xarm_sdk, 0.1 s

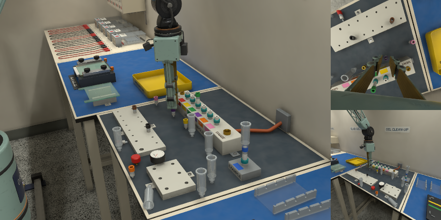R 712 -95 67, 0 0 -100, 50 87 0, 30. Base. Camera 307 -1204 600, 29 85 -44, 93 -35 -7
arm.set_servo_cartesian([712.2, -95.4, 67.0, 179.9, 0.0, 150.3])
arm.set_gripper_position(147)
base.move(0.0, 0.0, 0.0)

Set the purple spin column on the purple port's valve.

arm.set_servo_cartesian([712.2, -95.4, 54.4, 179.9, 0.0, 150.3])
base.move(0.0, -0.1, 0.0)
